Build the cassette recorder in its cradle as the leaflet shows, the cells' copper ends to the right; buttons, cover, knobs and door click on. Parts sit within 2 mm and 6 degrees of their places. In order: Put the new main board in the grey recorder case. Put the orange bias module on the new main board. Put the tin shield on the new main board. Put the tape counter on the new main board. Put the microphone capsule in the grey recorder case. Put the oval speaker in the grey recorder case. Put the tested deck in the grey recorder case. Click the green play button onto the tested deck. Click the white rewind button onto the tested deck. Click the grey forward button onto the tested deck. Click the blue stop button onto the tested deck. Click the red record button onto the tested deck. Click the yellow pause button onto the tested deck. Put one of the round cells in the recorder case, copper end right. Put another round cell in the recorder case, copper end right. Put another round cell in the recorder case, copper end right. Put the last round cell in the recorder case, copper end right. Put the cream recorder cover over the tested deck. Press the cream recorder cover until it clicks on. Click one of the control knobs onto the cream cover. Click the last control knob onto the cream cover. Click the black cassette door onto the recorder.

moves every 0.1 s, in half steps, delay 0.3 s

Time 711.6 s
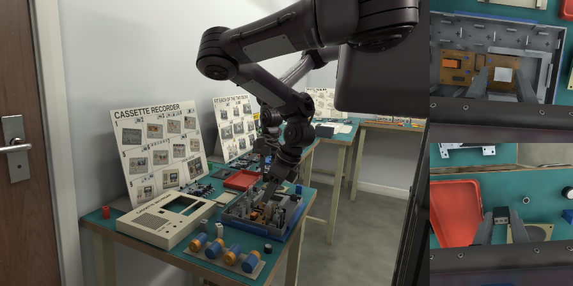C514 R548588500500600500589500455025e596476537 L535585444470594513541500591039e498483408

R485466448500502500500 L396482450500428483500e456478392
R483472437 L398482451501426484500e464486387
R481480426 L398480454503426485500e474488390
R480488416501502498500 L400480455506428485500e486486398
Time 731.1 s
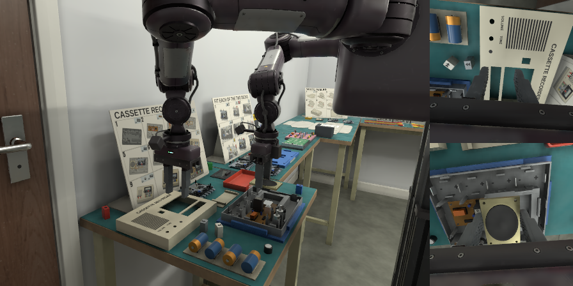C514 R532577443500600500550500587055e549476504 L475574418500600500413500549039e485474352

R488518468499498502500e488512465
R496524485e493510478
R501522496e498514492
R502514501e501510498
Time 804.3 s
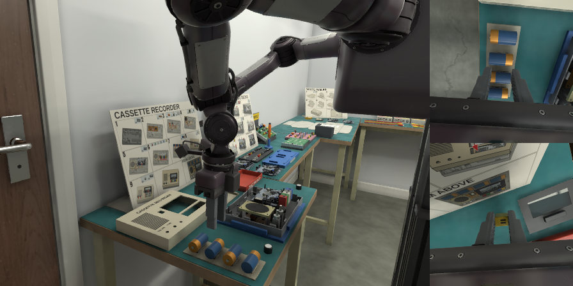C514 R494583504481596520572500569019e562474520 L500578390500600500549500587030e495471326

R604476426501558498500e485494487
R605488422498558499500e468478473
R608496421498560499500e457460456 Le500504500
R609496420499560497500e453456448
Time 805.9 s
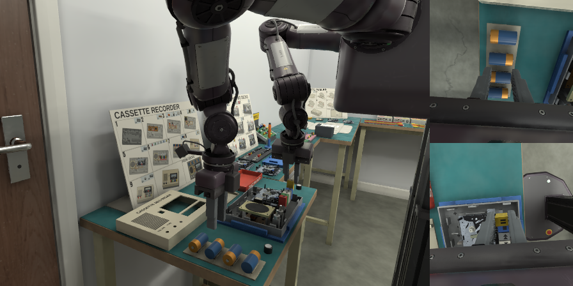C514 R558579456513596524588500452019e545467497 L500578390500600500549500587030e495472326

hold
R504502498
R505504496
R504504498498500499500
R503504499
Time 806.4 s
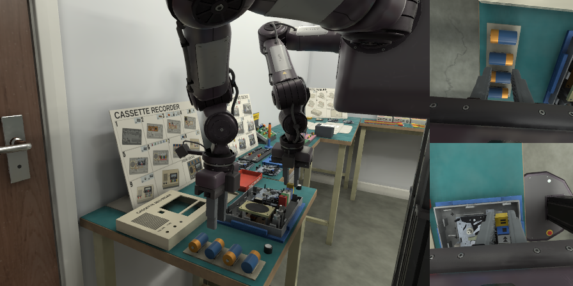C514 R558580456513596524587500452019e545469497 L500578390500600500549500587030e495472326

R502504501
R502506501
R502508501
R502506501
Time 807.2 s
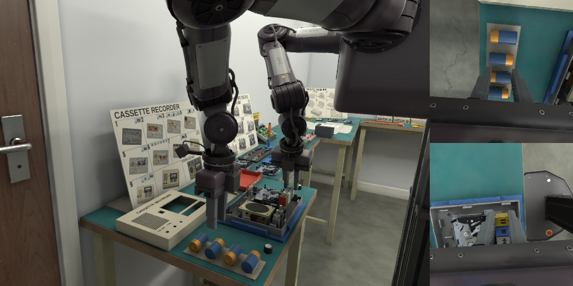C514 R558583456514596524587499452019e545470496 L500578390500600500549500587030e495472326

R502508501 L503518499
R503508499 L500524500
R503504499 L500528500
R503500499 L502530501e497520508
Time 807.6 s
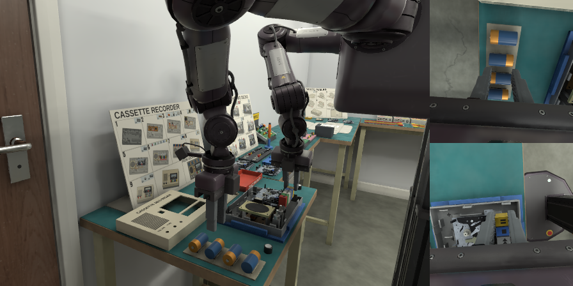C514 R558583456514596524587500452019e545471496 L500582390500600500549500587042e494473327

L500530500e499524504
L502528501e500524507
L503524499
L502518501
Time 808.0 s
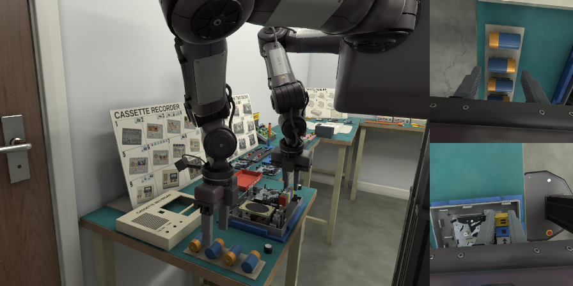C514 R558583456514596524587499452019e545471496 L499589390500600500549500587061e494477328

L502510501
hold
hold
hold
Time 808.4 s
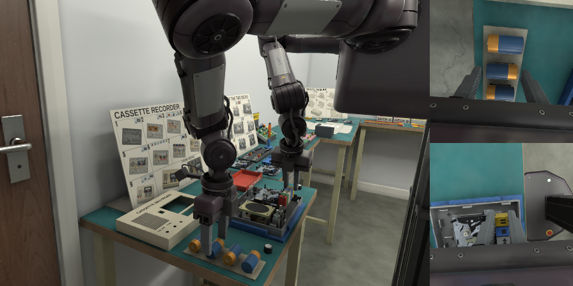C514 R558583456514596524587499452019e545471496 L499592390500600500549500587061e493479329

R503500499500500500514 L503498499500500500460
R503500499500500500511 L503498499500500500460
L503498499500500500460
hold
L502500501499500502460
L502500501499500502490
R502490504 L503488502500500500490
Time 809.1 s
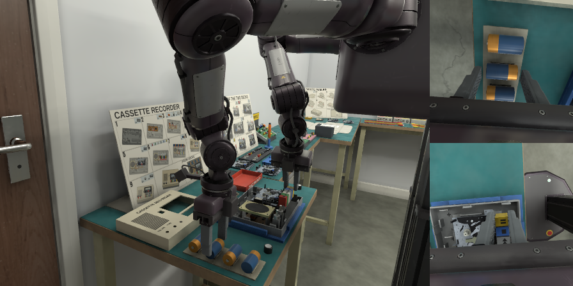C514 R558583456514596524587499451028e545471496 L499592390500600500549499587048e494479329

R504474505 L502470504500500500490
R513472524499500502500e513466526 L509452523
R530484555495500504500 L521444554
R544498584494500505500 L533448586
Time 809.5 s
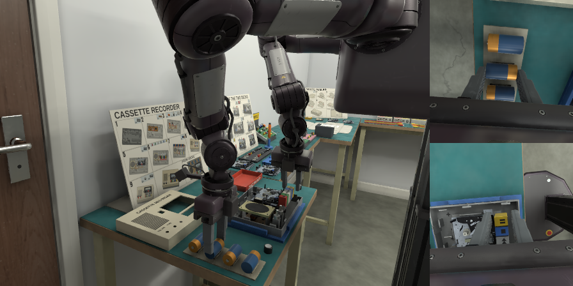C514 R558581456514596524587499452030e545469497 L500590390500600500549500587047e494478329

R552508601492500504500 L542462609
R550510600492500504500e603490608 L542474619
R546512588492500504500e631512610 L543482614e476504629
R538512568495500504500e628528589 L538494597
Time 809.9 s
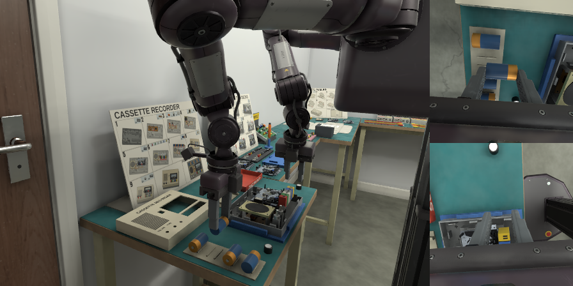C514 R565579469511597520588500452030e557463514 L504580403500600500549500587047e487477344

R527514545e598532555 L529508574
R516512523e558522528 L518522544
R505506506500500500500e525508510 L506530516e504522522
L500532500e502526504
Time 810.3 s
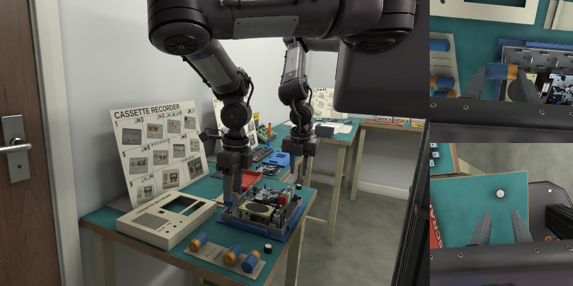C514 R574582487509598515588500452030e582468533 L512578427500600499549501587047e484479368

L499526494
L499512497
hold
hold
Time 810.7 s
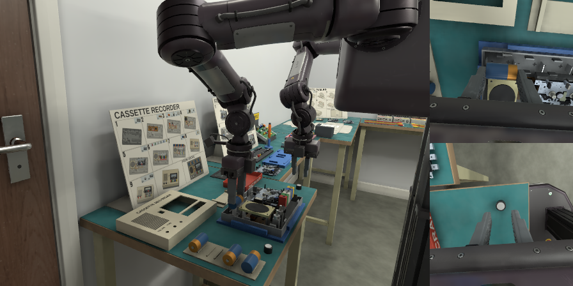C514 R575583489509598515588500452030e586469534 L513584431500600500549500587047e485483372

hold
hold
R499498497
hold
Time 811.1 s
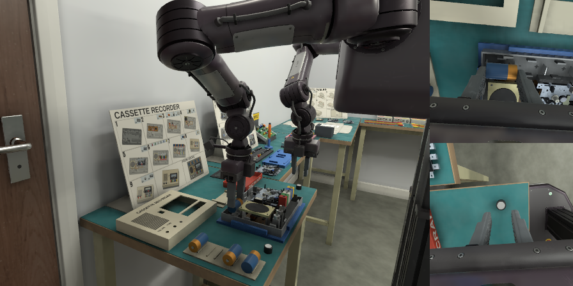C514 R575583489509598515588500452030e586469534 L514585431500600500549500587047e485483372

L499498497
hold
hold
hold
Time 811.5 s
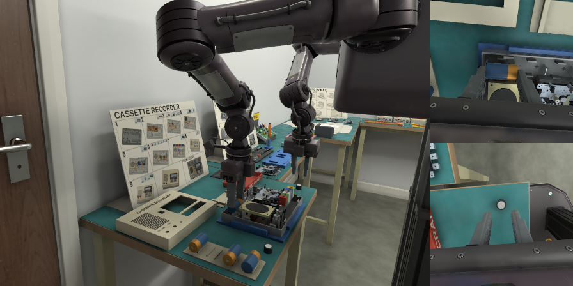C514 R575583489509598515588500452030e585469534 L513585431500600500549500587047e485483372

L502502497
L502504497501498498500
L502506497
L501508498
L501512498
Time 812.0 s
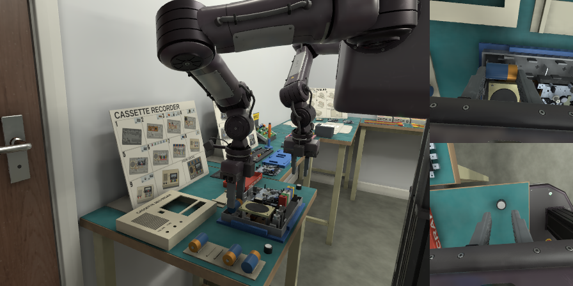C514 R575583489509598515588500452030e585469534 L514586431500600500549500587047e485483371

L501512498
L503510499
L503508499
L501506498
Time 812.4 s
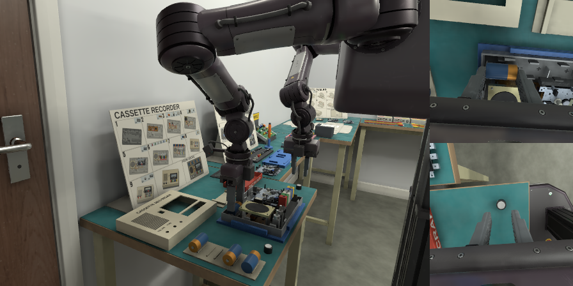C514 R575583489509598515588500452030e585469534 L514588431501600500548500588047e485485371

L501506498
hold
hold
L501500498500500500514
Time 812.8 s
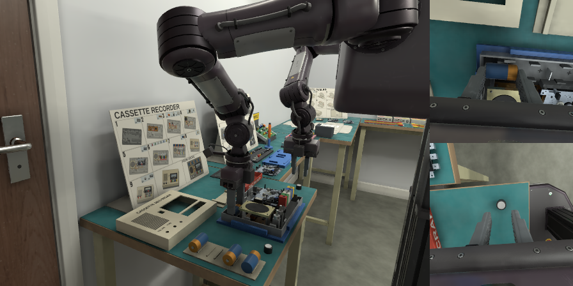C514 R575583489509598515588500452030e585469534 L514590431500600500548499588047e485486372

L501500498500500500506
hold
hold
L499496497
L501480496
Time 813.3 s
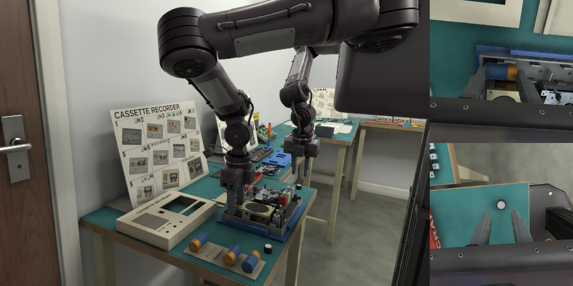C514 R575583489509598515588500452030e585469534 L514590431500600500548500588053e485486372

L500464493500492500500
L500464478500458500500
L497472462500424500500
L496480453500408500500e500500447
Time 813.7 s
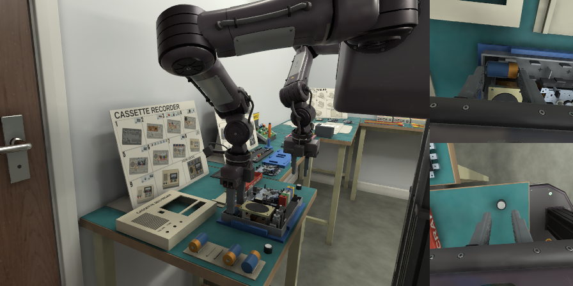C514 R575583489509598515588500452030e585469534 L514586430501600500546499589053e485484370

L497486452500404500500e502498451
L497488452499404502500
L498490450499404502500
L498492450500404500500
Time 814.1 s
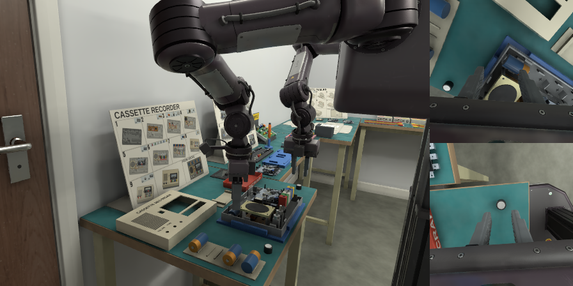C514 R575583489509598515588500452030e586469534 L513582421500600501484499599053e485484359

L496494449500404500500
L495494451500404500500
L495492451500404500500e516494445
L498492450500404500500e517492446
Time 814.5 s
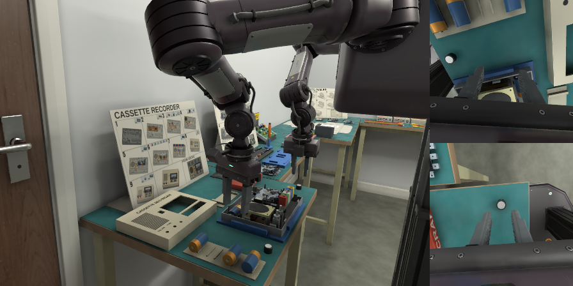C514 R575583489509598515588500452030e586469534 L512580409499600500416499555053e488485346

L497492452500404500500e520492446
L497494452501404498500
L497494452501404498500
L498494450498404499500
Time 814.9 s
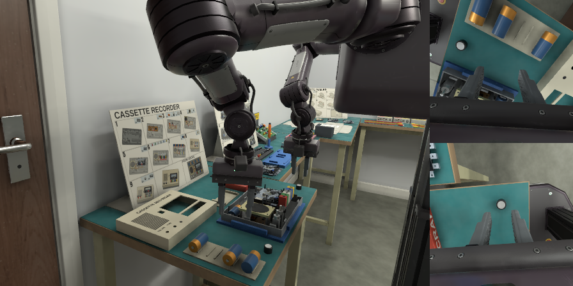C514 R575583489509598515588500452030e586469534 L510578398499600500401499484053e492484333

L497494452500408500500
L500500458500424500500
L499506470500442500500
L500504483500468500500
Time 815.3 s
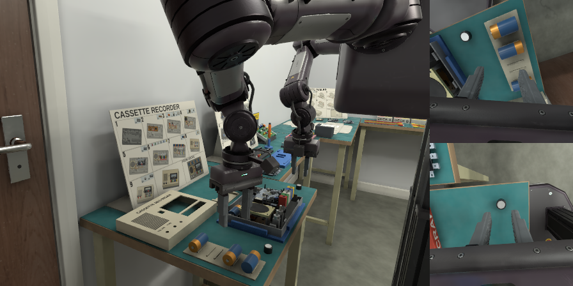C514 R575583489509598515588500452030e586469534 L510577389500600500429500429053e499482321

L501500496500490500500
hold
hold
hold
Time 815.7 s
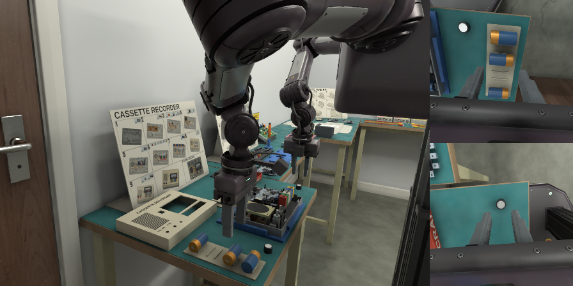C514 R575583489509598515588500452030e586469534 L509578385500600500452500412053e503482316

hold
hold
L504500501
hold
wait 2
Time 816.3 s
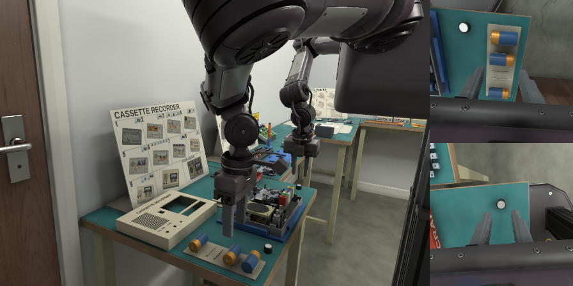C514 R575583489509598515588500452030e586469534 L510578385500600500451500413053e503482317

L501524498500500500508
L501550498500498500500e490512518
L501554498
L500544500
L501532498
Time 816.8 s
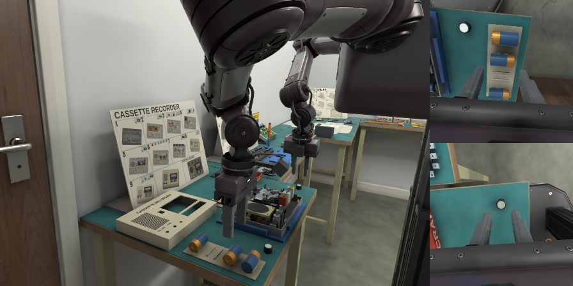C514 R575583489509598515588500452030e586469534 L510584385501600500452500412055e502483318

L503522499
L503510499
hold
hold
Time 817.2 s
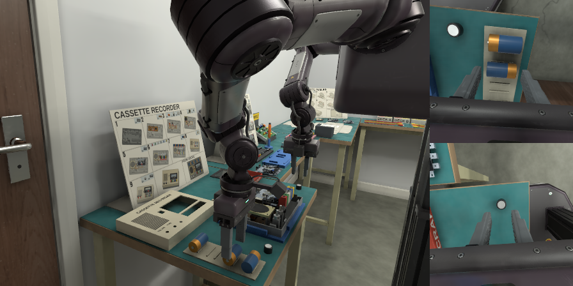C514 R575583489509598515588500452030e586469534 L509591385500600500452500412061e501486320

hold
L502500501499500502460
L502500501499500502460
L503498499500500500460
L501498498
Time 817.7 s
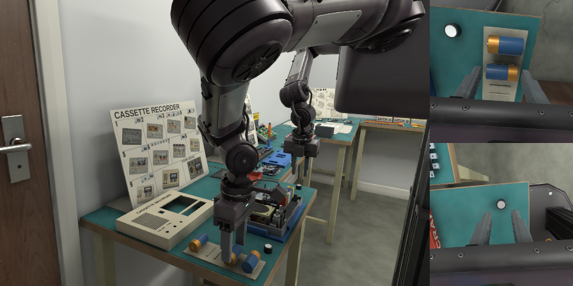C514 R575583489509598515588500452030e586469534 L510592385500600500452500412061e501486320

L500498500500500500460
L502498501500500500490
L502488501500500500490
L503470499500500500490
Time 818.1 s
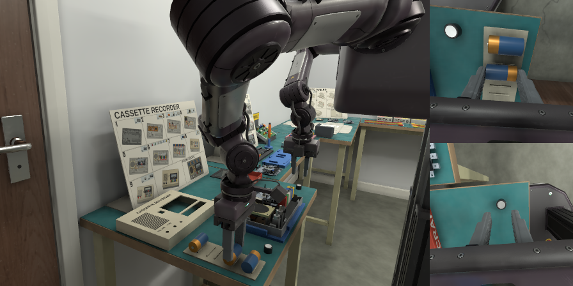C514 R575583489509598515588500452030e586469534 L510592385500600499452500412047e501486320

L506452509500518500500
L511440527500548500500
L513442545500574500500
L516456562500588500500
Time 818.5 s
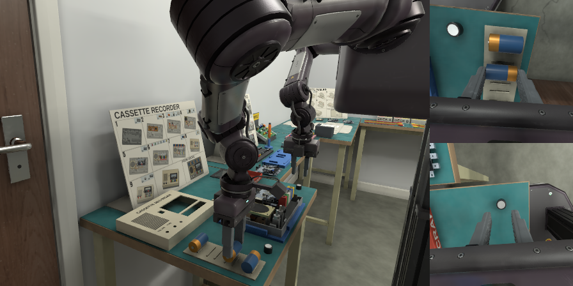C514 R575583489509598515588500452030e586469534 L510586386500600500447500415047e501484320

R502500501 L519472571500594500500e452500584
L521484575500596500500e450486601
L520490577500596500500e453472611
L521494575500594500500e464474611
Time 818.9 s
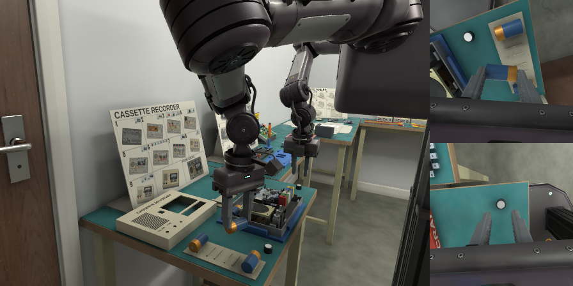C514 R575583489509598515588500452030e586469534 L513577398500600500407500463047e493484332

L522496574500596500500e477486603
L521496575500596500500e488496599
L521496575502594501500e494492593
L520494577502594501500
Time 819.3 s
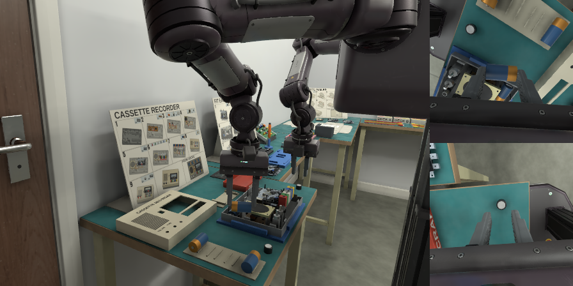C514 R575583489509598515588500452030e585469534 L517576415500600499406501535047e485479355

L521496575500596500500
L521496575500596500500
L519498574503596499500
L519502574501596498500e520482577
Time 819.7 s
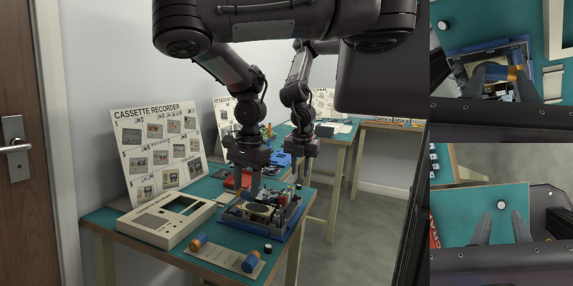C514 R575583489509598515588500452030e586469534 L521575432500600499453501588047e485478376

L518512569500592500500e526484579
L517522560502584501500e526502564
L512530542503560499500e520520541
L506532516500528500500
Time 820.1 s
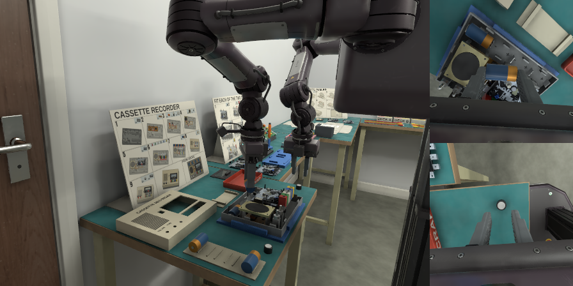C514 R575583489509598515588500452030e586469534 L525576447500600499515501599047e489475394

L502530501
L502524497
L499514497
hold
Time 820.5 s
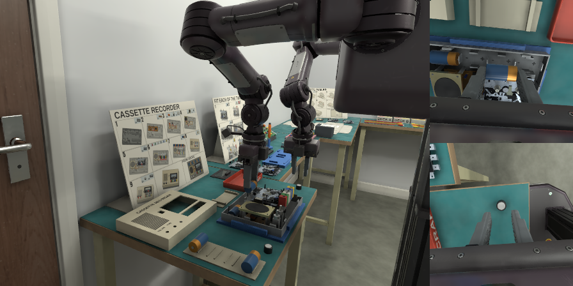C514 R575583489509598515588500452030e585469534 L527583455500600499549501587047e493479400

hold
hold
hold
hold
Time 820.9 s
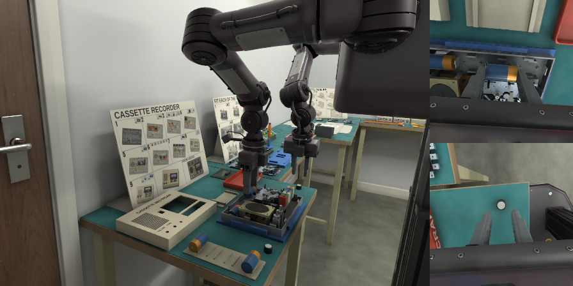C514 R575583489509598515588500452030e586469534 L527585455500600499549501587047e493480400

hold
L499498497
hold
L501498496
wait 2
L499500497
L499504497
L501508496
L501510496
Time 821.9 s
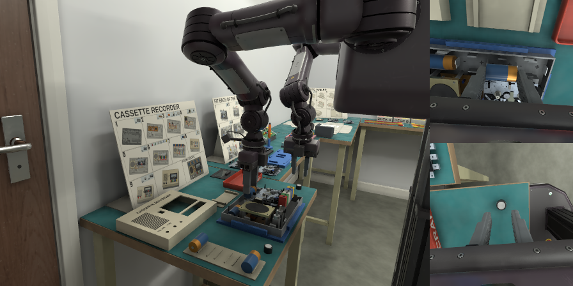C514 R575583489509598515588500452030e586469534 L526585454500600499549501587047e493480400

L499510497
L501510498
L502510497
L502510497
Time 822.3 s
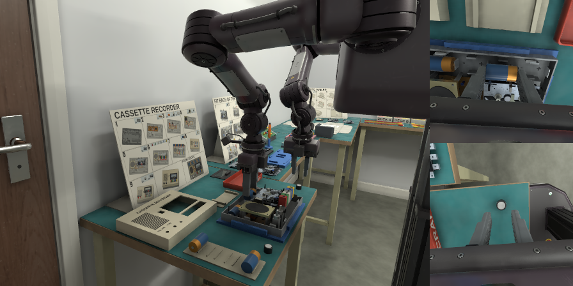C514 R575583489509598515588500452030e586469534 L526588454500600499549501587047e493481400

L501508498
L501506498
hold
hold
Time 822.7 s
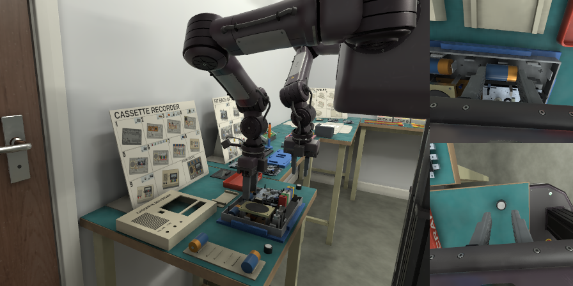C514 R575583489509598515588500452030e586469534 L526590454500600499549501587047e493483401

L499500497500500500515
L499500497500500500506
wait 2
L501496498
L501478496
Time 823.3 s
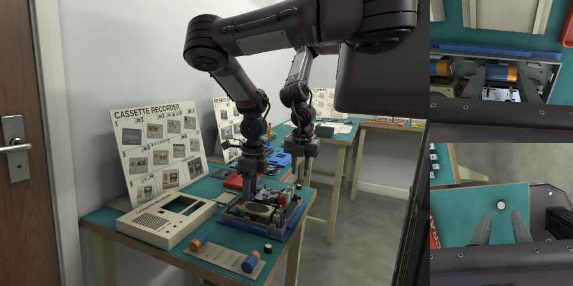C514 R575583489509598515588500452030e586469534 L526591454500600499549501587049e493483401

L498460492502494501500
L487456474502460501500
L471462454500424500500
L463472441501408498500
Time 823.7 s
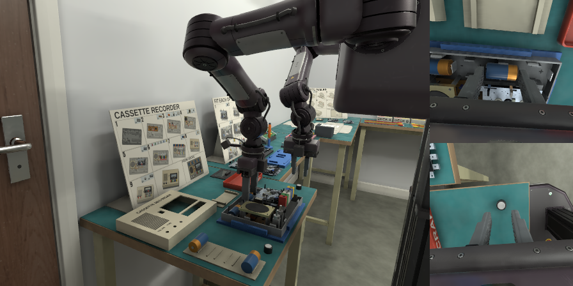C514 R575583489509598515588500452030e586469534 L526586454499600500547501588053e492481399

L462482435501404498500e477504424
L462490435500402500500e482502424
L462492435498402499500
L462494435498404499500
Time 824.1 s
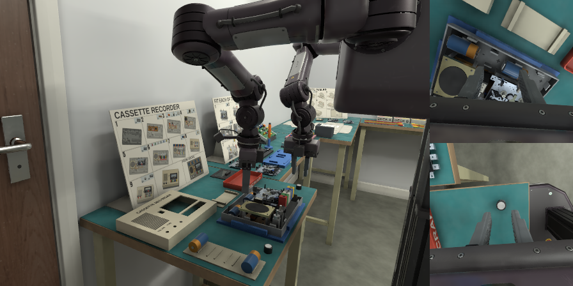C514 R575583489509598515588500452030e586469534 L519580442500600500485500599053e486481383

L462494435500404500500
L462494435500404500500
L462496435500402500500e505496426
L461494437500402500500e510496429
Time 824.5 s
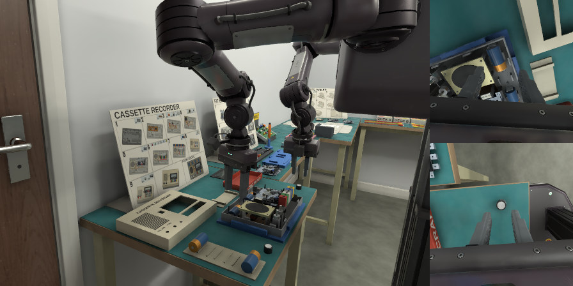C514 R575583489509598515588500452030e586469534 L510578428500600500422500563053e485482365

L461494437500402500500e515500425
L462494435500404500500e518496428
L462494435500404500500
L461494437500404500500
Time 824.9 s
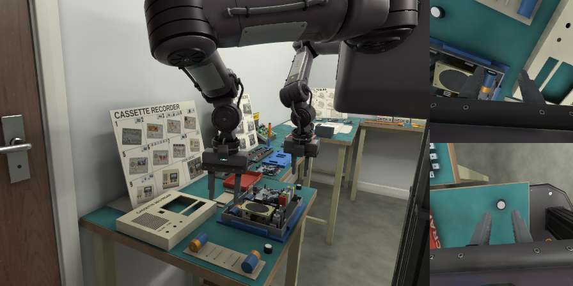C514 R575583489509598515588500452030e586469534 L501577414500600500400500493053e487482347

L464496439498406499500
L471502451500424500500
L481508465500448500500
L491506482499474502500
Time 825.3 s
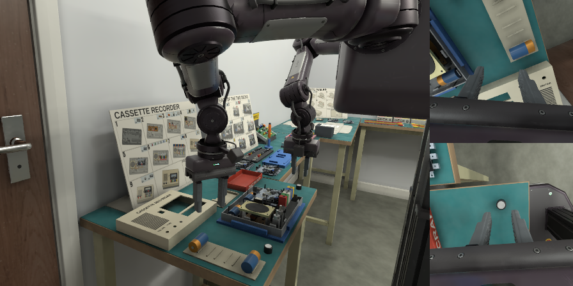C514 R575583489509598515588500452030e586469534 L494577402500600500424500435053e492481332

hold
L503498499500500500500
hold
L501504498500500500508
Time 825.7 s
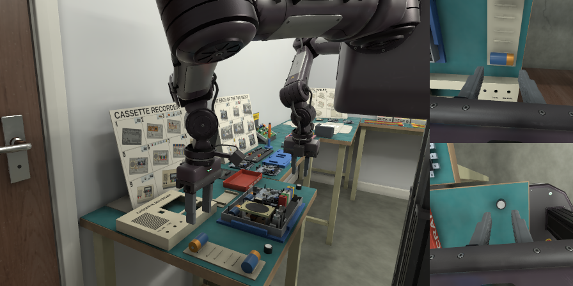C514 R575583489509598515588500452030e586469534 L490578396500600500450500413053e495481328

L501526498500498500500
L503548499
L503552499500498500500e493514517
L503544499
